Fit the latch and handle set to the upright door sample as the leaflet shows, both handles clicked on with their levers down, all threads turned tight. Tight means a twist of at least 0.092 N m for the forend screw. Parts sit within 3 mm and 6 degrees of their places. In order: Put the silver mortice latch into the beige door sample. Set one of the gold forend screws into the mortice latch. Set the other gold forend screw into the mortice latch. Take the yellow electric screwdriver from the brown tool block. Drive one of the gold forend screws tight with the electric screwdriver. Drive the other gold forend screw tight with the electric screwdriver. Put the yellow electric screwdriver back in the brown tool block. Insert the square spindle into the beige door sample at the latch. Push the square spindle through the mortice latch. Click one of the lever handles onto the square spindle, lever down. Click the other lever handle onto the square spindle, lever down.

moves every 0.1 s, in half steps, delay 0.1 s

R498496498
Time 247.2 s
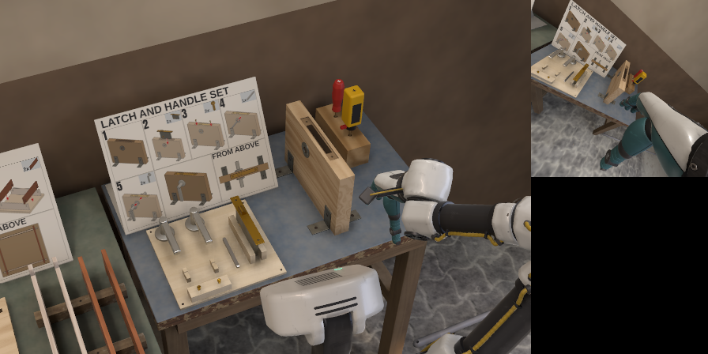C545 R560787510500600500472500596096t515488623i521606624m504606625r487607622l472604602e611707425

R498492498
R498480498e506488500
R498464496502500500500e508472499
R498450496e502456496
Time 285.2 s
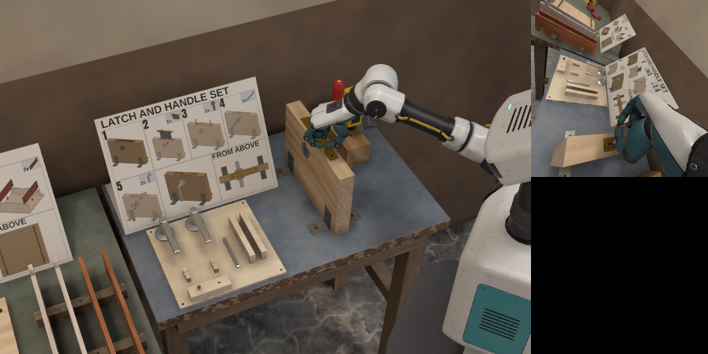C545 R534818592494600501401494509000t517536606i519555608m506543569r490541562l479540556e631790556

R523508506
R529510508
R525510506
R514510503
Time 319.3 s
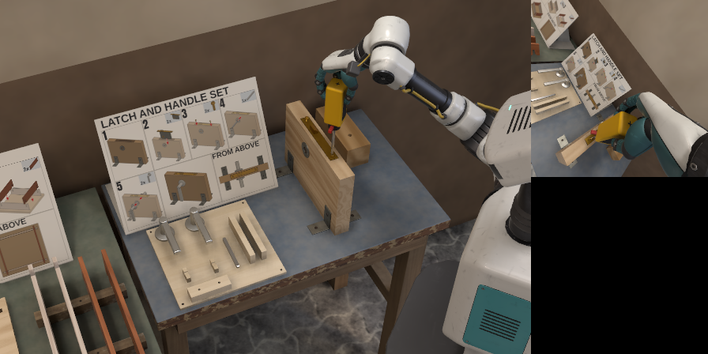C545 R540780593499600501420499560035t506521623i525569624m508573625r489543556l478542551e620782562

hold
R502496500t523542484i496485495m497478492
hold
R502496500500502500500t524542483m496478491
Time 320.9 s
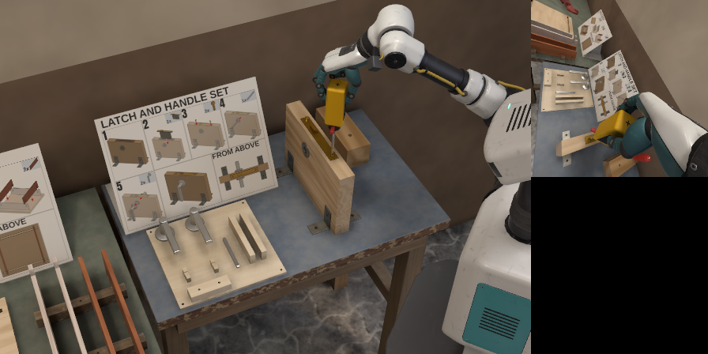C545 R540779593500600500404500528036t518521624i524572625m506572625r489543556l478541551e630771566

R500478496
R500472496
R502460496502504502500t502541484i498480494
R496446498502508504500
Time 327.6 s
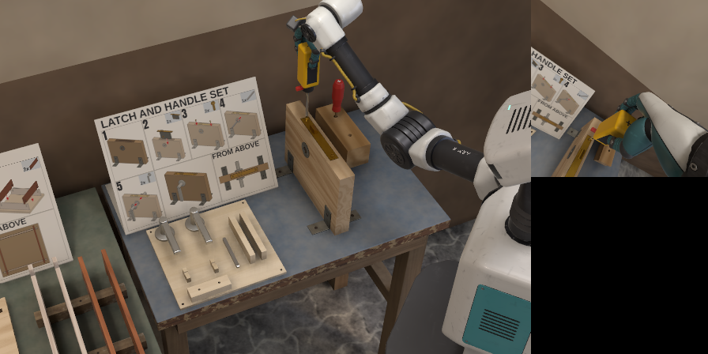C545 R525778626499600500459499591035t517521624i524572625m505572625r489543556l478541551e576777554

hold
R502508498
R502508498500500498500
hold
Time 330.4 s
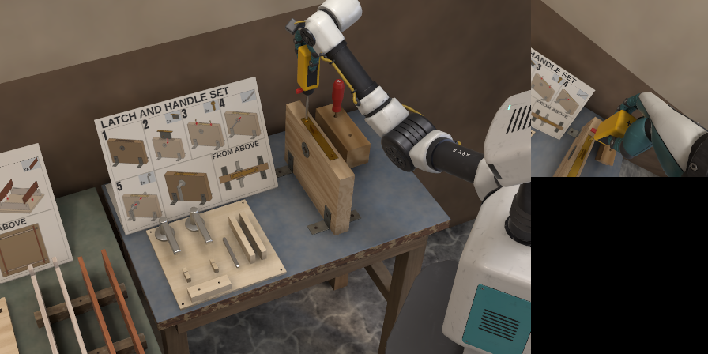C545 R525779626498600500461499592035t515522624i524572625m506573625r489543556l478541551e577778553

hold
hold
R500496498500500500500
Rt512540484m499478492
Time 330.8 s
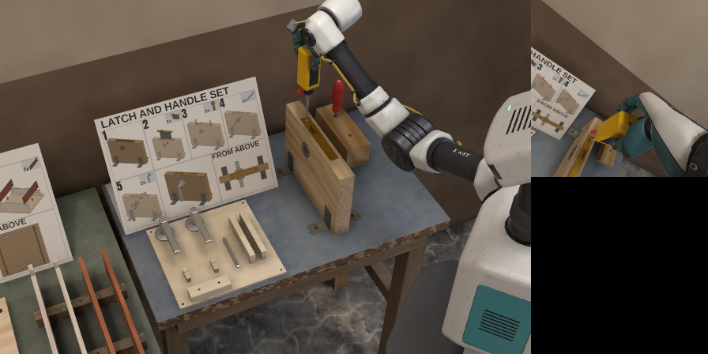C545 R525779626498600500460499592035t507522623i524570625m507574625r489543556l478542551e577778554

Rt516540484i497482494
R504496498t520541484i497484495
Rt523542483
hold
R504496498502496500500t524542483m497477492
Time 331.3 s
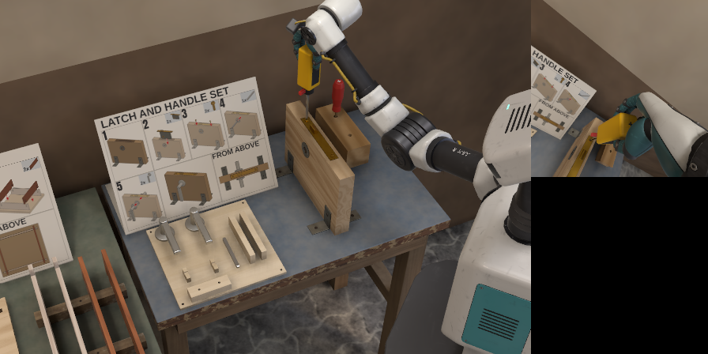C545 R525779626498600500459499591034t504522623i525568625m508574625r489543556l478542551e577778554

R504496496502488500500t525542482
R502496496500480500500
R502496496500474500500i496482494m497477491
R500496494500472500500
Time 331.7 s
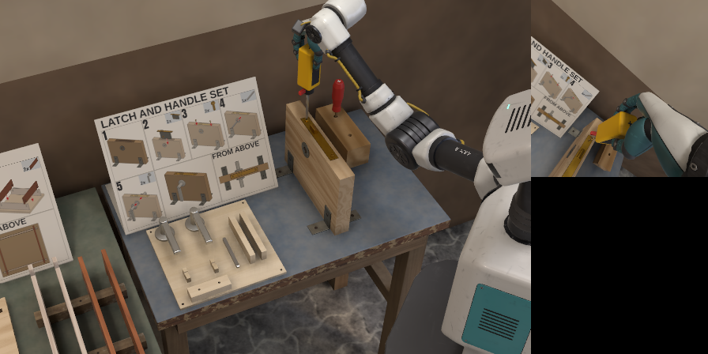C545 R525779626498600500446499584035t510522624i525570625m508574625r489543556l478542551e581778556

R500496494500474500500
R500496494500482502500t517541482m498478492
R500494494500490502500
R500492496500496500500
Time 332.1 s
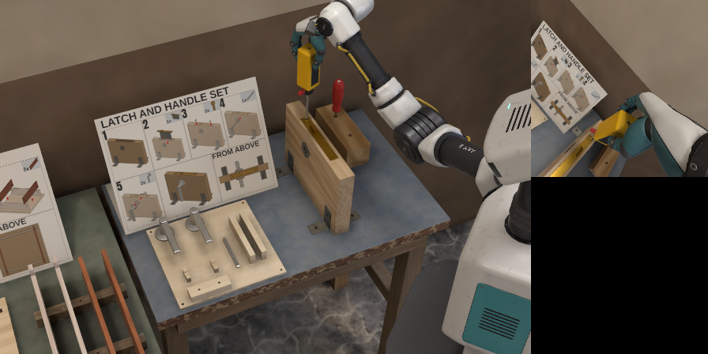C545 R525779626498600499431499573036t517521624i523572625m505572625r489543556l478541551e584777558

R500488496m500481493
R502484496
R502480496
R502478496
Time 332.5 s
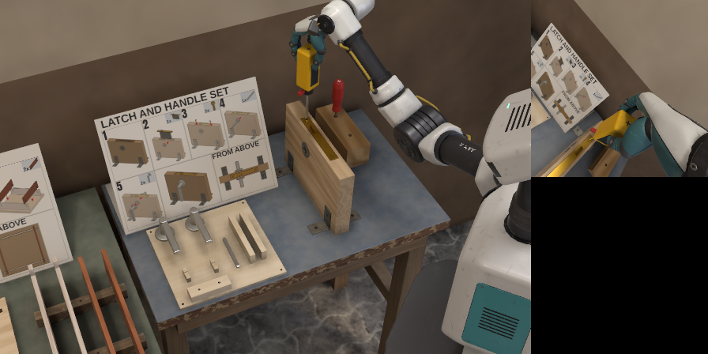C545 R525779626499600499429500571036t518521624i523572625m505572625r489543556l478541551e583776558

R502472494
R504458496
R510448499t501540484i499480494m500480492
R537448515504508500500
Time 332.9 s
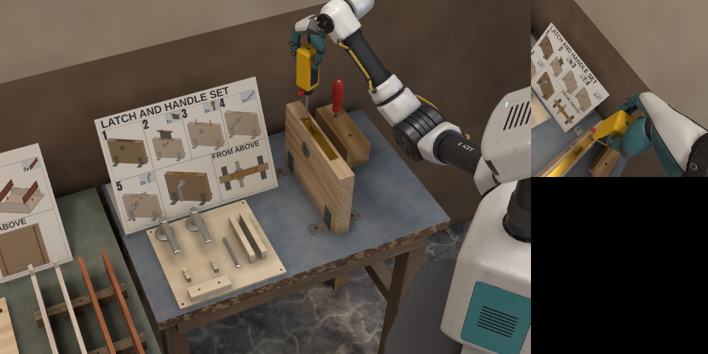C545 R525779626499600498429501571036t519521624i523572625m505572626r489543556l478541551e583775558

R569452533506514496500
R586502544501514490500
R587516558501514490500
R589516561501514490500
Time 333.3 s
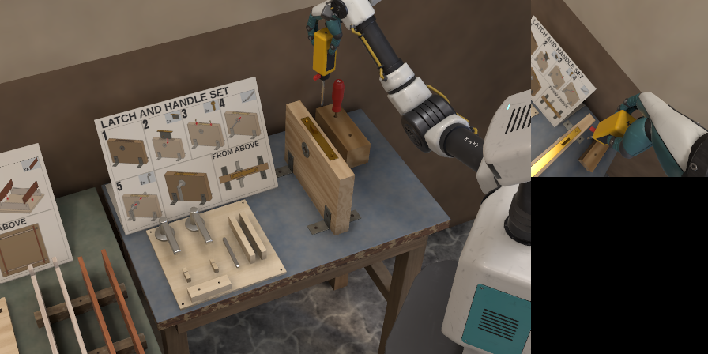C545 R540772634503600502436500577035t517522624i524572625m506572626r489543556l478541551e591771563

R586520556503514492500
R573540543502518496500
R555564532500522502500
R527586518501522508500t504540484
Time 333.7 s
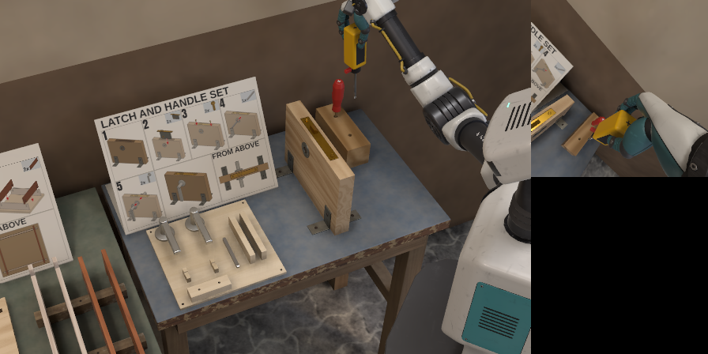C545 R557781647507600501446503584035t517522624i524572625m506572626r489543556l478541551e603772566

R504594506499520512500
R496588500499518510500
R496572498499514508500
R498550496500508506500
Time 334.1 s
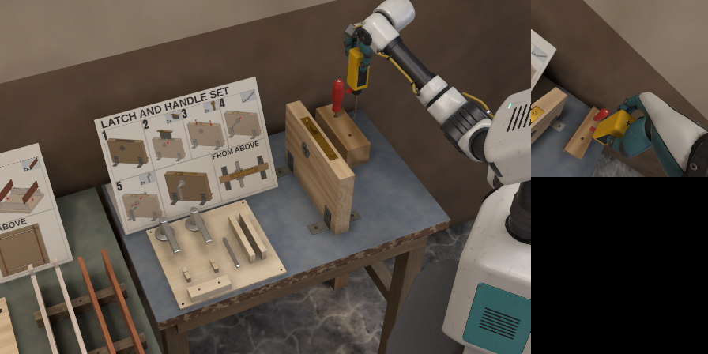C545 R558801649500600500459500591035t518522624i524572625m506572626r489543556l478541551e610781563

R500530496
R502512496
hold
hold
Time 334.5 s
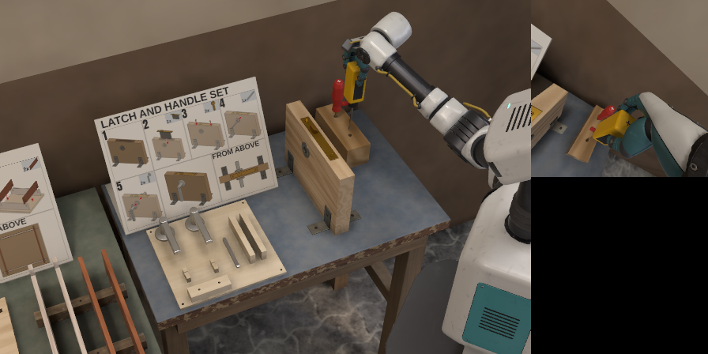C545 R557808649498600500461499592035t518522624i524572625m506572626r489543556l478541551e612783562

hold
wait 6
R500498496
R500502496502500498500
R500506496502500496500
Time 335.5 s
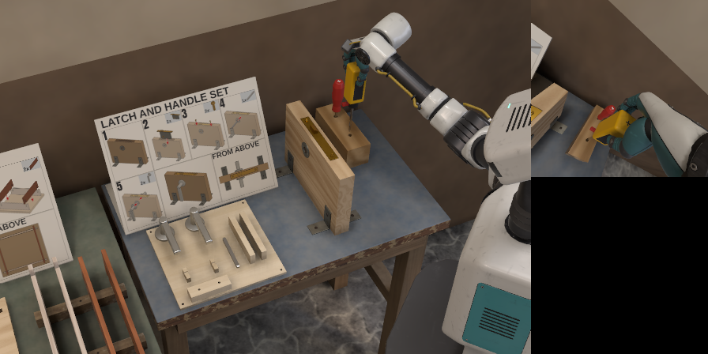C545 R557809649498600500461499592035t518522624i524572625m506572626r489543556l478541551e611783561

R500506496
R500504496
R502504496
R504504496
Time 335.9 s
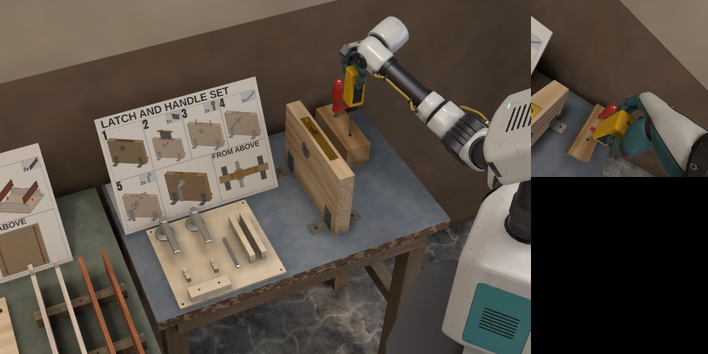C545 R557812649500600500461499592035t518522624i524572625m506572626r489543556l478541551e610784561

R504504496
R502504496
hold
R500496496
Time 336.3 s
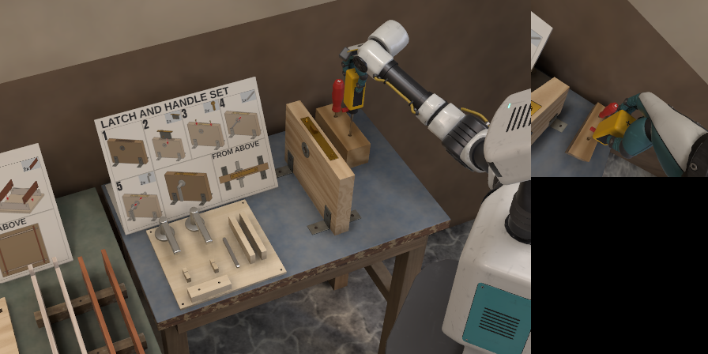C545 R557814649500600500461500592035t518522624i524572625m506572626r489543556l478541551e610785561

Rt504540484
hold
R502494496
R502508496
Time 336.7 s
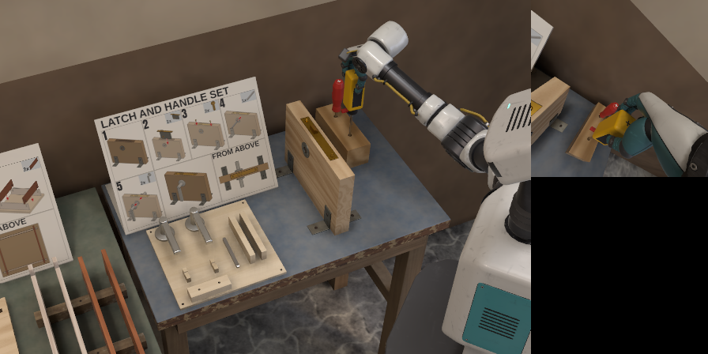C545 R557814649500600500461499592035t519522624i524572625m506572625r489543556l478541551e610785560

R502524498
R502536496
R502536496
R504532496
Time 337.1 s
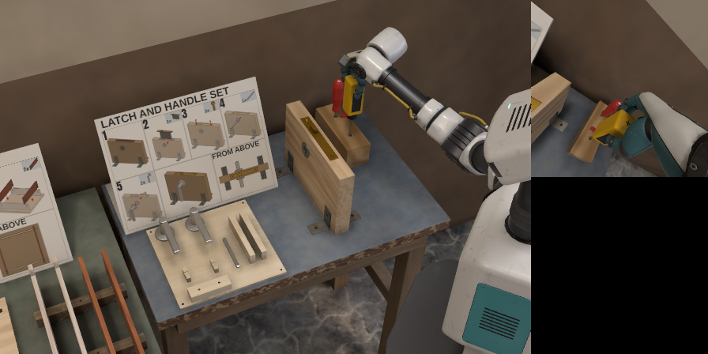C545 R557821649500600500461500592035t519522624i524572625m506572625r489543556l478541551e610788559

R502522496
R502514496
R500510496
hold
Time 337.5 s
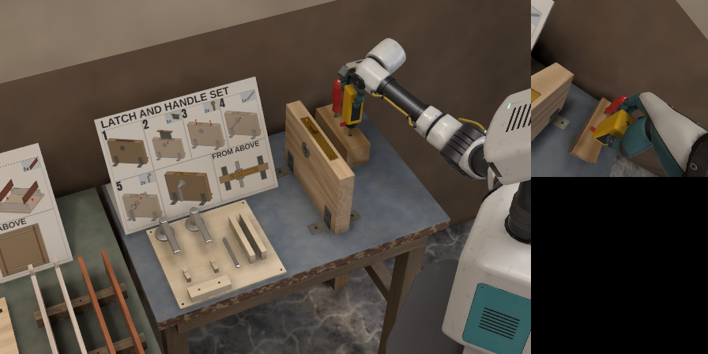C545 R557827649500600500461499592035t519522624i524572625m506572625r489543556l478541551e610789558

R502496496
hold
hold
R502494498t502533489i498483495m500485494
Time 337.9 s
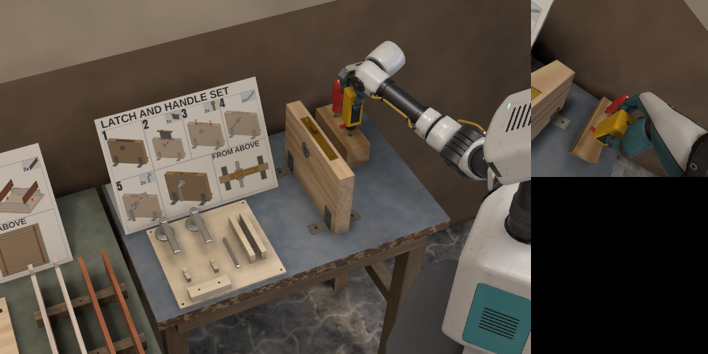C545 R557828649500600501461499592036t520521624i523572625m506572625r489543556l478541551e610789558

Rt500513497i499493499m500494498
Rt500499500i500501500m500501500
Rt500497500i500503500m500503500
Rt500496500i500505500m500505500
Rt498486500i500514500m500514500r500499502l500499503
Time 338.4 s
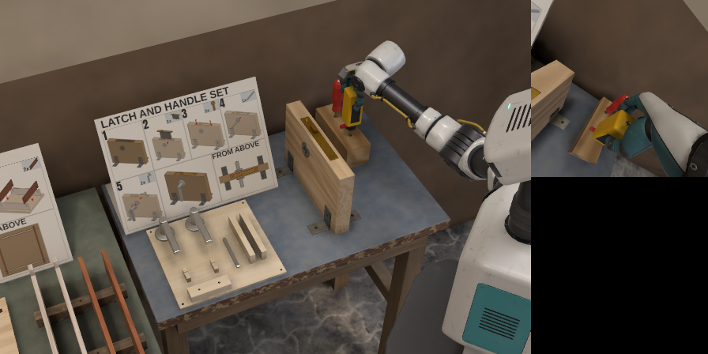C545 R557828649500600501461499592043t519518624i523576625m506575626r489543556l478541551e610789558

Rt497489500i500511500m500510500r500498506
Rt497494500i500505500r500499505l501498506
Ri500499500
Rt498501500m500499500r501498503l500500503
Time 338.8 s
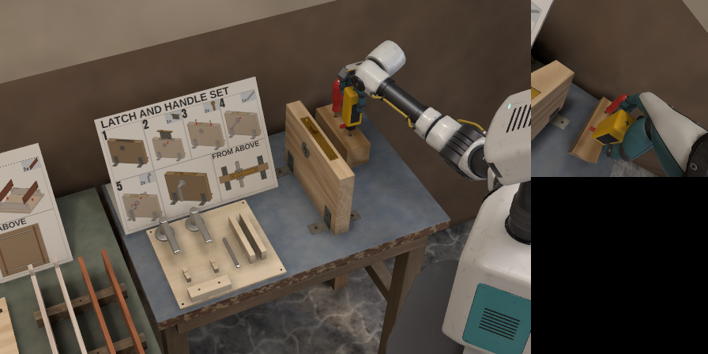C545 R557828649500600501461499592062t516508624i523585626m506585626r490541561l478539557e609789558

Rt499501500r501498503l500500502
Rt499501500r500499503
Rl501500501
R500494496t500495500i500505500m500505500l501500501
R500476496t500490500i500510500m500510500r500501501
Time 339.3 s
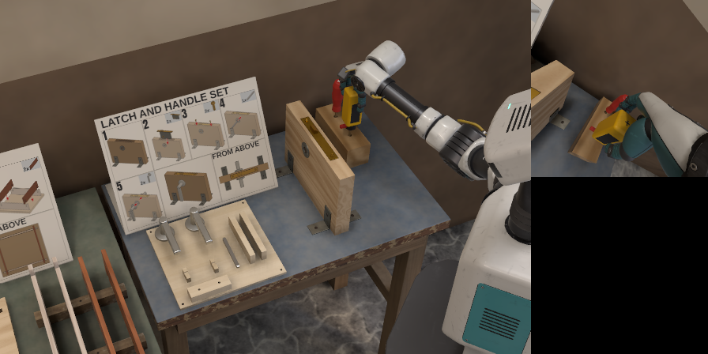C545 R557828649500600501461499592061t515509624i523585626m506584626r490539565l478539559e609789558

R500454496
R500432494502498500500t500495500
R497424490502494500500
R486440477500484500500
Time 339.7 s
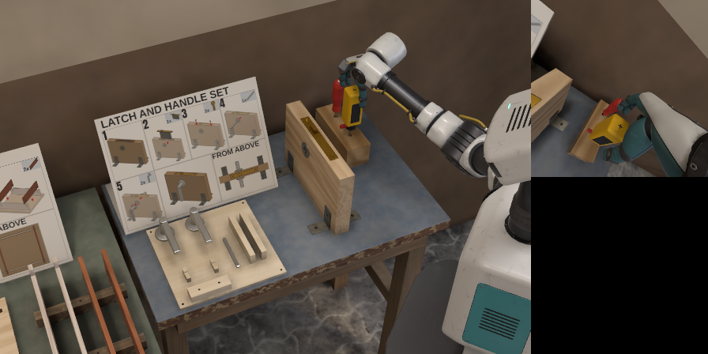C545 R557818649500600501460499592080t515499624i523594626m506594626r490540566l479539559e611786560

R473472460498472500500
R464492453498466498500
R464496455500464498500
R464496455500464500500
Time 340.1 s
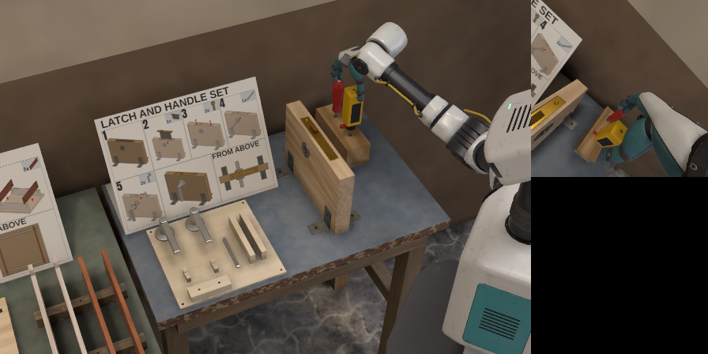C545 R551812641500600501442500581080t515499624i523594626m506594626r490540566l479539559e613786560

R464496453498464500500
R469496456498468500500
R471496460500472500500
R478498470500478500500
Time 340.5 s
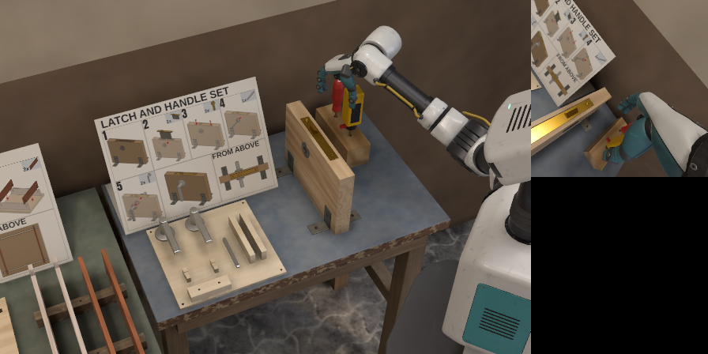C545 R543812632501600501423500564080t515499624i523594626m506594626r490540566l479539559e613787559

R484496479498484500500
R493496488
R500496494500498500500
R502496496
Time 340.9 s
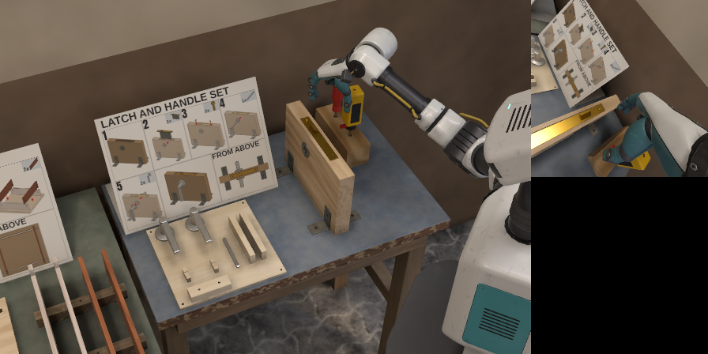C545 R540813628501600500417501556080t515499624i523594626m506594626r490540566l479539559e612788559

hold
hold
B504505497
B512514492
B520524486
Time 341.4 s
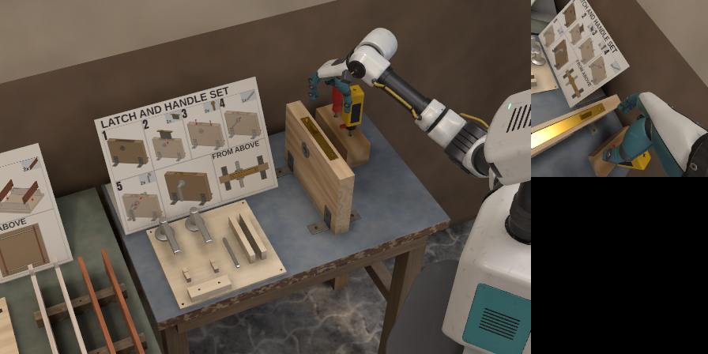C545 R541812628501600500418500557080t515499624i523594626m506594626r490540566l479539559e610788557

B528533481
B534540477
B538544475
B540546474
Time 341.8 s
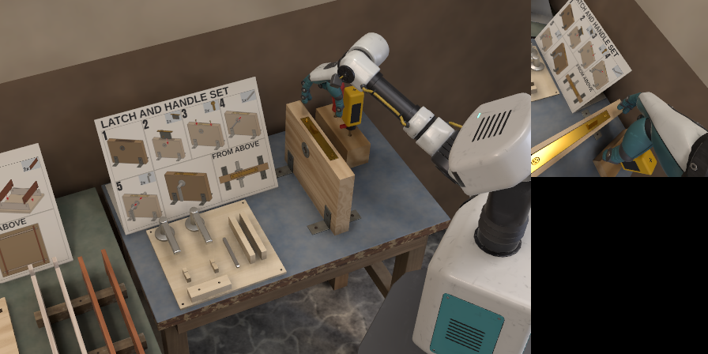C545 R533812623501600501421500561080t515499624i523594626m506594626r490540566l479539559e597788548

B539545474
B536542475
B532537478
B525529483
